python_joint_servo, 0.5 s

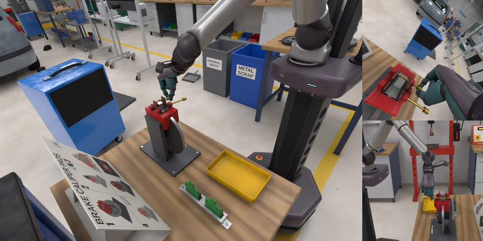R joints 1 41 -21 89 -32 40 89, 575 -241 1052, 1 0 -100, 15 -99 0, 0, tips 19 36 123, 16 56 125, 7 44 67, -10 40 59, -21 40 54. Torso joints 791. Base. Camera 905 359 1450, -42 -68 -61, -81 58 -10
arm.servo_j([0.014, 0.713, -0.366, 1.558, -0.555, 0.693, 1.558])
arm.gripper.move(0.000)
arm.move_thumb(0.019, 0.036, 0.123)
arm.move_index(0.016, 0.056, 0.125)
arm.move_middle(0.007, 0.044, 0.067)
arm.move_ring(-0.010, 0.040, 0.059)
arm.move_little(-0.021, 0.040, 0.054)
torso.move(0.791)
base.move(0.000, 0.000, 0.000)

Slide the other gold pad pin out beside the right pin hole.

arm.servo_j([0.004, 0.645, -0.407, 1.697, -0.593, 0.625, 1.577])
arm.move_thumb(0.020, 0.069, 0.108)
arm.move_index(0.023, 0.024, 0.107)
arm.move_middle(0.007, 0.045, 0.063)
arm.move_ring(-0.010, 0.041, 0.057)
arm.move_little(-0.021, 0.041, 0.051)
base.move(-0.001, 0.000, -0.001)
